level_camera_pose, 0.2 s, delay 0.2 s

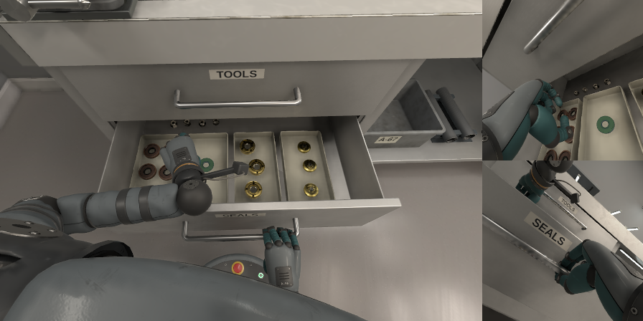R 66 588 112, -6 64 77, -5 -77 64, 0, tips 16 40 123, 21 48 123, 7 45 123, -12 46 121, -27 56 109. L -136 526 298, -15 92 35, 37 38 -84, 10, tips 18 -29 106, 18 -65 108, 7 -43 74, -10 -40 66, -21 -39 59. Camera 685, 0 88 47, 100 0 0
R517647278494564577495423564000t500500500i500500500m500500500r500500500l500500500 L466631324485592535537538416010t500500500i500500500m500500500r500500500l500500500

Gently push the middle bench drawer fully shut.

R516646278494564577495423564000t507537480i498478486m498494496r501496498l501498500 L465621323490580559518559422010t500499500l500501499
